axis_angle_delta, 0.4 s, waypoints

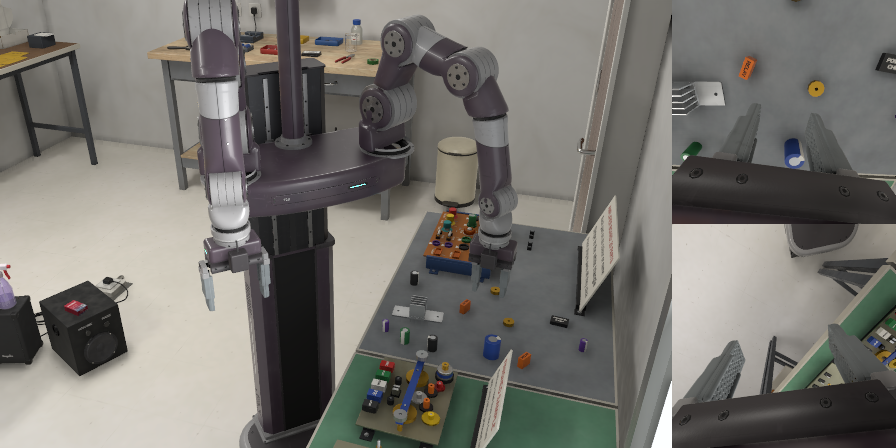R 321 -261 245, 0 0 -100, 0 100 0, 94. L 334 316 106, -2 3 -100, 76 65 1, 51. Base. Camera 1322 -490 938, -81 35 -47, 40 91 -1

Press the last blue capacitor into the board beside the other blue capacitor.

right position: 0.0 0.0 0.0; rotation: 0.92 -0.38 -0.07 0.1
left position: 9.6 -5.2 -3.3; rotation: -0.91 -0.42 0.04 1.7
base: 0.0 0.0 0.0
